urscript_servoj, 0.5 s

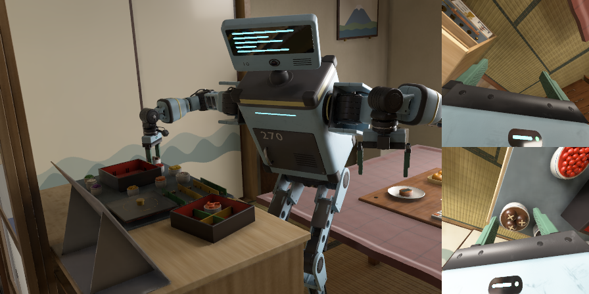R joints 130 127 -103 111 -97 86 -123, 184 -646 39, -1 1 -100, 96 29 -1, 73. L joints 140 92 -90 125 -80 105 -132, 355 446 188, 0 0 -100, -25 97 0, 110. Torso joints 335. Base. Camera 1585 785 613, -78 -57 -26, -58 81 -6
servoj([2.2638, 2.2222, -1.8006, 1.9294, -1.6867, 1.4960, -2.1484]) # right
rq_move(86) # right
servoj([2.4461, 1.6092, -1.5780, 2.1813, -1.4046, 1.8302, -2.2981]) # left
rq_move(0) # left
set_torso([0.335])
set_base([0.000, 0.000, 0.0000])

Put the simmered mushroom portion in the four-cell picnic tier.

servoj([2.2597, 2.2224, -1.7888, 1.9310, -1.6813, 1.5026, -2.1479]) # right
rq_move(134) # right
set_base([0.000, 0.000, -0.0002])
